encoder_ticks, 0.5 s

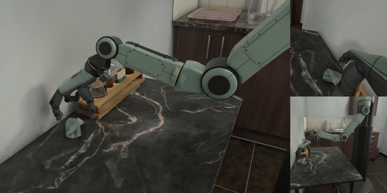R joints 46 32 73 15 -69 -22, 617 -459 77, 3 -1 -100, 91 -41 4, 90, tips 19 1 149, 30 110 150, 8 111 150, -13 48 80. Torso joints 614. Base. Camera 744 317 548, -40 -79 -47, -89 45 0
2571,2417,2881,2213,1259,1795,90,19,1,149,30,110,150,8,111,150,-13,48,80,614,0,0,2048

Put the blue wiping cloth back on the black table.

2553,2310,3160,2194,1092,1853,90,19,1,149,31,111,150,8,111,150,-13,48,79,614,0,0,2048
